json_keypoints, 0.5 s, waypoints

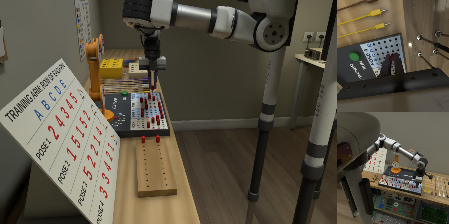R 543 -371 73, 0 0 -100, -100 0 0, 10. Camera 610 815 430, -11 -92 -37, -99 11 1
{"arm": {"points": [542.7, -371.1, 192.7, 557.7, -371.1, 72.7, 528.0, -371.2, 72.7]}}

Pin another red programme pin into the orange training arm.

{"arm": {"points": [542.2, -371.1, 181.7, 552.4, -371.6, 61.7, 532.4, -371.6, 61.7]}}
